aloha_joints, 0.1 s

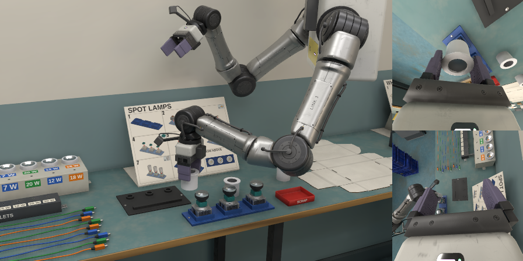R joints 45 4 -31 114 28 -94 19, 555 7 493, 63 50 -60, 56 -82 -10, 94. L joints 19 26 -26 99 32 -103 8, 468 252 154, 1 0 -100, -35 -94 0, 59. Torso joints 534. Base. Camera 323 1626 746, 9 -95 -31, -100 -10 1
[0.323, 0.462, -0.453, 1.731, 0.561, -1.801, 0.137, 0.62, 0.777, 0.066, -0.535, 1.991, 0.483, -1.634, 0.327, 1.00, 0.534, 0.000, 0.000, 0.000]

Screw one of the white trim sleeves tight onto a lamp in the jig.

[0.237, 0.461, -0.407, 1.824, 0.530, -1.835, 0.285, 0.56, 0.778, 0.066, -0.536, 1.990, 0.481, -1.633, 0.327, 1.00, 0.534, 0.000, 0.000, 0.000]
